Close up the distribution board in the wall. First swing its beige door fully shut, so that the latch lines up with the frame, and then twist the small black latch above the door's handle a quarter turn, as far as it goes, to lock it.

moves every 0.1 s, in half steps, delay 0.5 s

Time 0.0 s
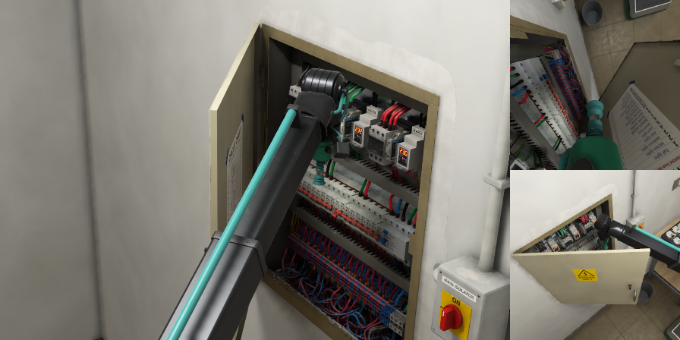C524 R536677625500600500416500446040e526639604

hold
R499504484501498496500
R497510462504492491500
R495514431506486485500
R494518406505482479500
R493520391505482475500
R491520387504480473500
R484520389501480474500
R479522393499480473500
R469522393499482470500
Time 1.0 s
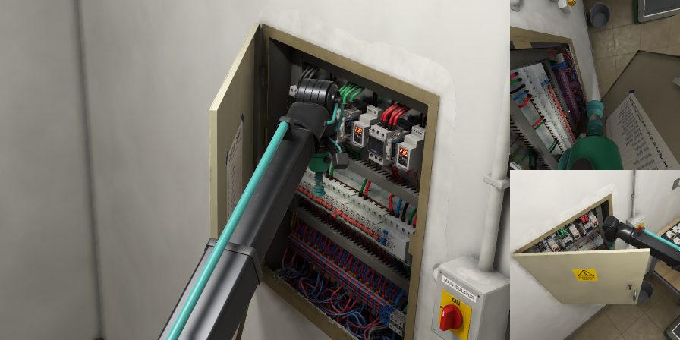C524 R535679615508600503420508441040e523641596

R458520395496482471500
R446520406491482467500
R437522420488486468500
R424524438486488468500
R414524455481490467500
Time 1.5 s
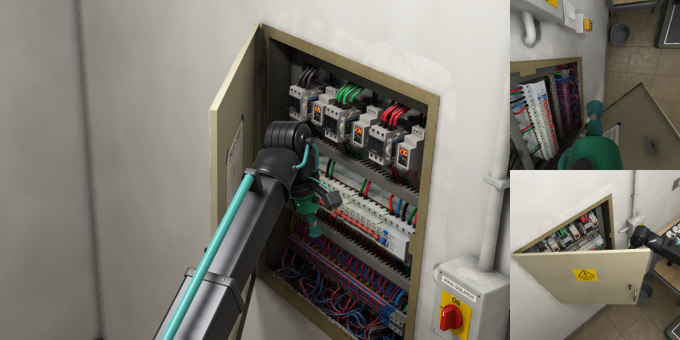C524 R531685585531595509437528428040e509650564

R406522478480490466500
R402520498478492468500
R404518516480494469500
R405514529480496469500
R413512544480496469500
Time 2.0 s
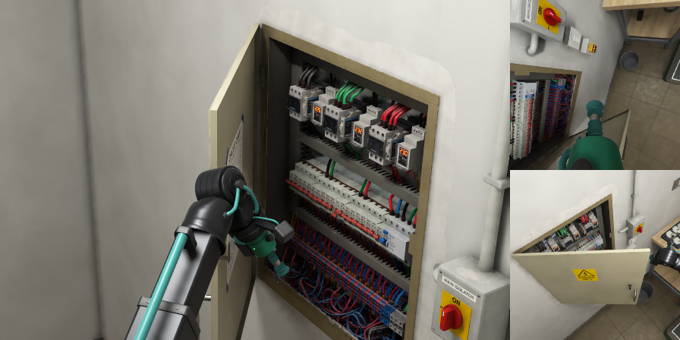C524 R514691563557582506458536417040e483662540

R423510559478496468500
R436510575478498468500
R448510588480498469500
R462512597480496469500
R474514601478496468500
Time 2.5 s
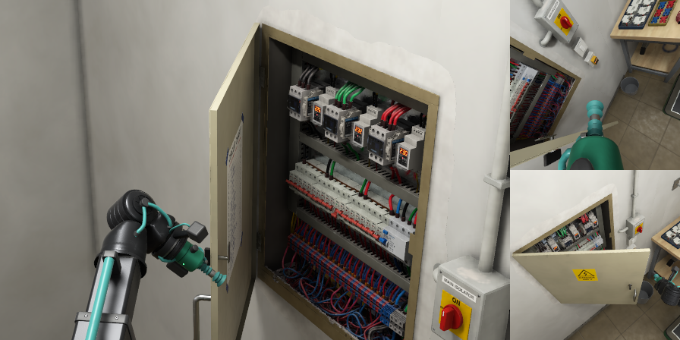C524 R488695566579561496473529408040e451675543

R487514600477498467500
R499514597478498468500
R521512582480498469500
R545508565481498472460
R562506543485500480500
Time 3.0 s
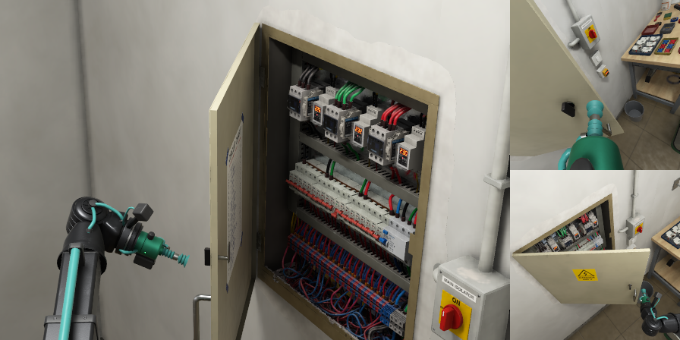C524 R474698588593534489483517403040e431687566

R568504521492500487500
R568502503497496493500
R563498493499490497500
R572498491500486500500
R589498491500480500500
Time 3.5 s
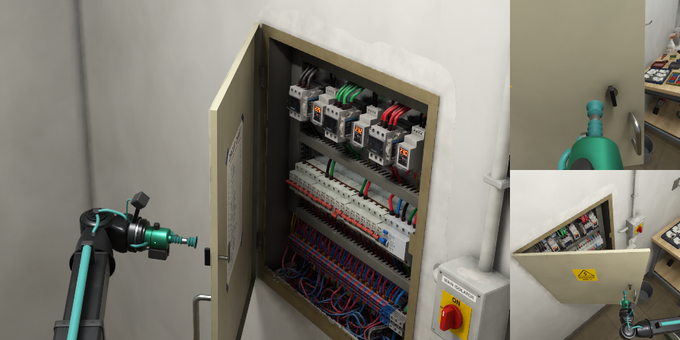C524 R479701610599505487487502401040e431702590

R601498495500476500500
R608498499500474500500
R610498506500472500500
R614498511500472500500
R614498518500472500500
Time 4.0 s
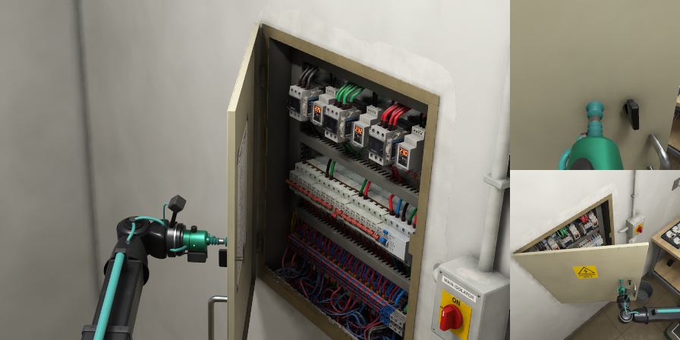C524 R498702610600500494494500400000e446706589

R609498522500472500500
R605498527500472500500
R600498531500474500500
R589500533500478500500
R576500531500480500500
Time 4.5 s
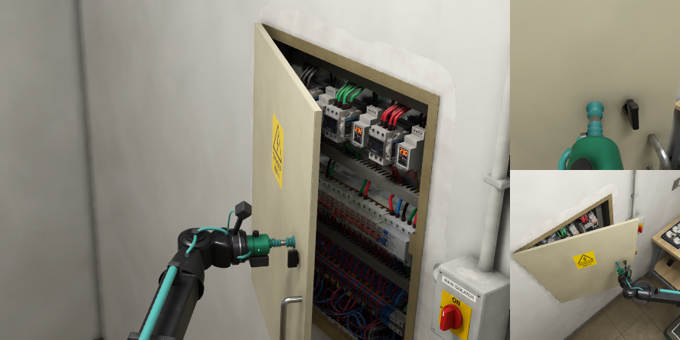C524 R527702612598500519519500402000e472706579

R566500528500482500500
R552500524500486500500
R541500518500490500500
R530500513500492500500
R522500510499494502500
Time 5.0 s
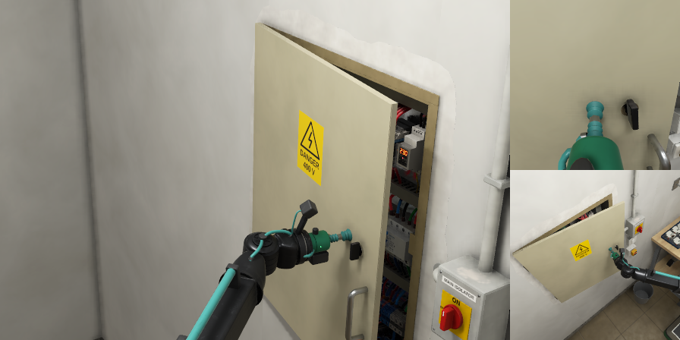C524 R554702620591500542542500409000e499706576

R520500509499496502500
R519500508500496500500
R518500510500498500530
R514500507
R514500507
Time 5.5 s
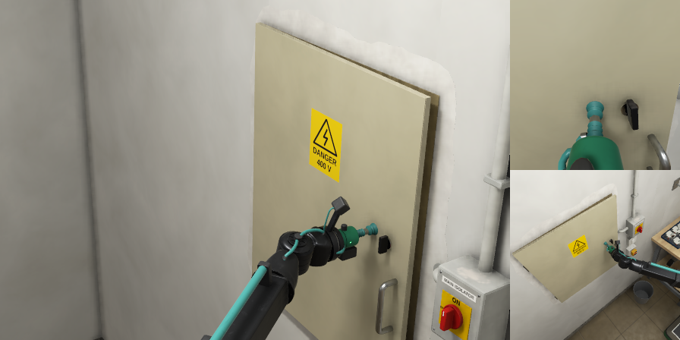C524 R565702626585500552552500415000e513706578

hold
hold
hold
R503500502
R493500493
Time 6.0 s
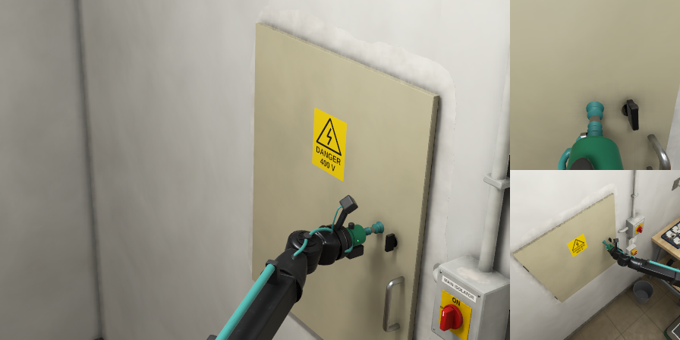C524 R569702627584500554554500416040e517706579

R484498481
R489496473
R500494468
R510492468
R516494470
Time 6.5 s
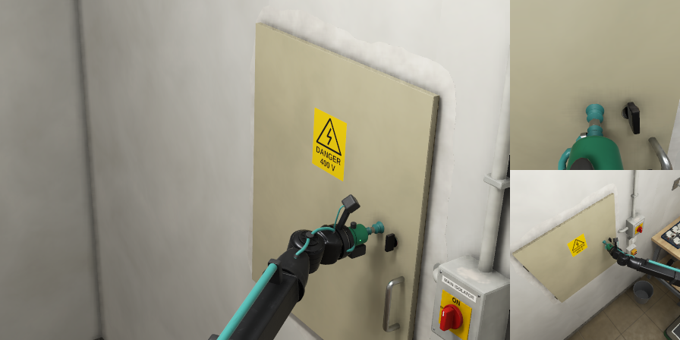C524 R569702628584500554554500416040e518706580

R517496473
R514498476503500502500
R514500480513500509500
R511500484525500517500
R509502487531502522500
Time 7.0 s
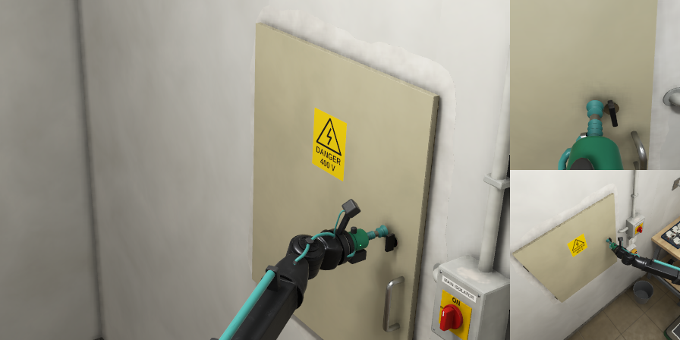C524 R569700620584500554554500416040e517705573

R511502488534502521500
R510504490534502521500
R505504493533500523500
R503504495533500523500
R503506495534500521500
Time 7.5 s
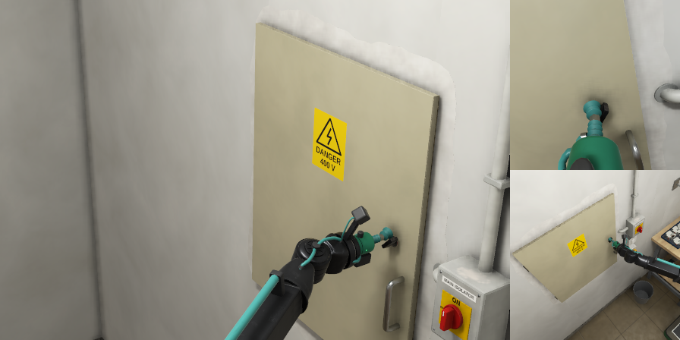C524 R571700616584500555554515417040e519704568

R503506495534500521500
R503506495533500523500
R502506497533500523500
R502506497534502521500
R502508497534502521500
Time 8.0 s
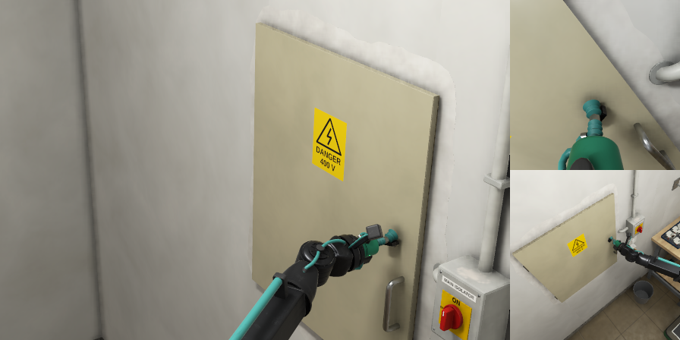C524 R572700614584500554547549427040e520705566

R502510497533500523500
R502512497533500523500
R503514499533500523500
R504516501533500523500
R504518501530500521500
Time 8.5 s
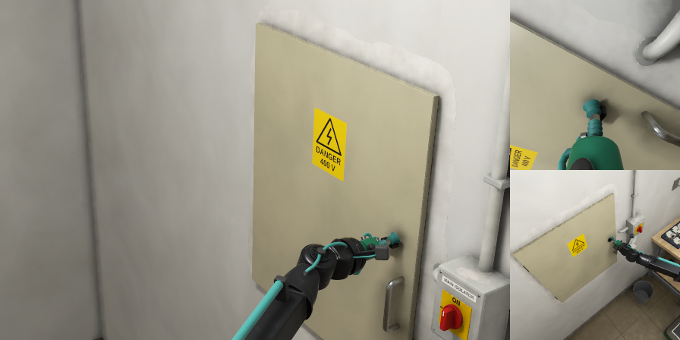C524 R573701613584499554535577446040e521706566

R503518502518500513500
R503518502505500506500
hold
R503518502499502502500
hold
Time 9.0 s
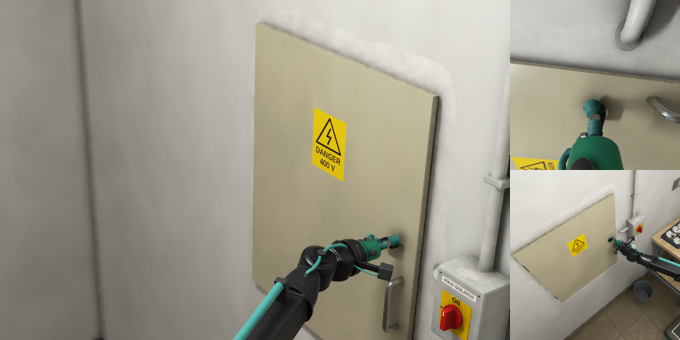C524 R573701612584499554520594471040e521706565

hold
R501502503
R497490501
R481482489
R459480474
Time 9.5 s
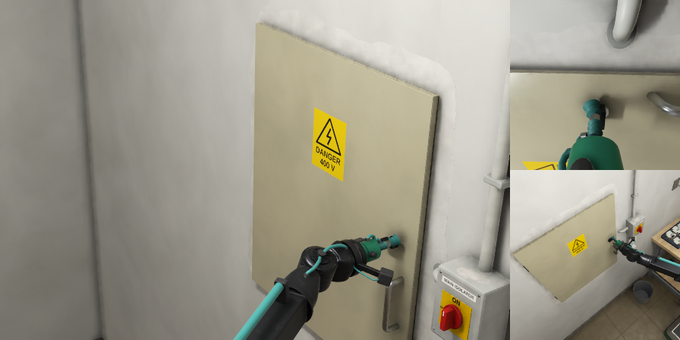C524 R573701612584499554514597479040e521706565

R441488462
R430496457
R425500450
R422498451
R435500457
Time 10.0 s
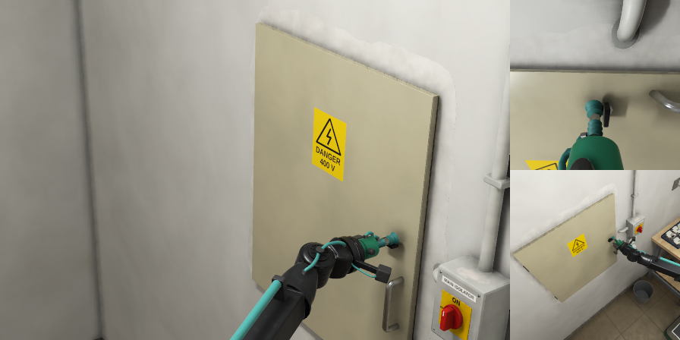C524 R571699611584500554514597478040e520704564

R450502467
R471502482
hold
hold
R502500501
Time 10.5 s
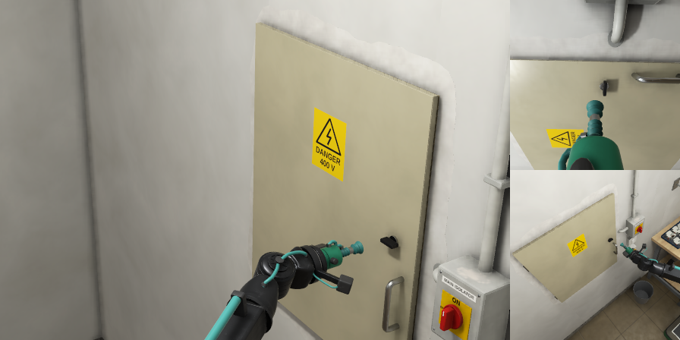C524 R552698598584500554514597478040e503703552

hold
hold
hold
hold
hold
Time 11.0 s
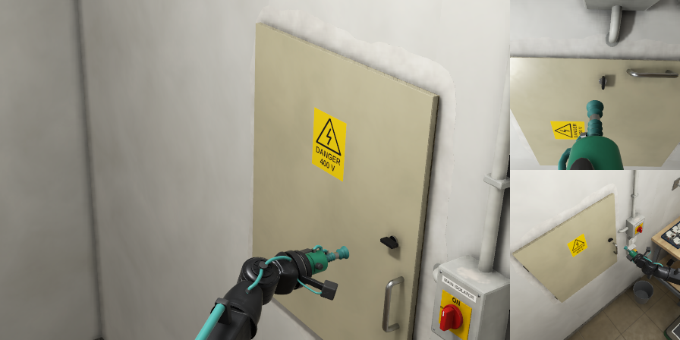C524 R547698595584500554514597478040e496704547

hold
hold
hold
hold
hold
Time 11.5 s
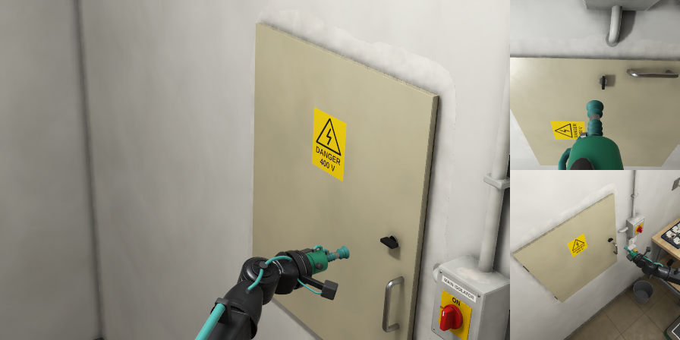C524 R547698595584500554514597478040e496703547

hold
hold
hold
hold
hold
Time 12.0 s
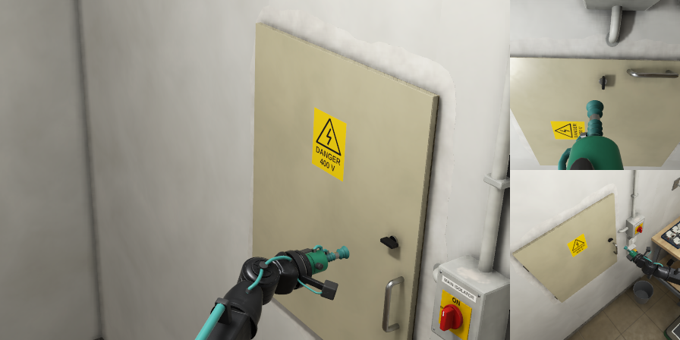C524 R547698595584500554514597478040e496703547

done
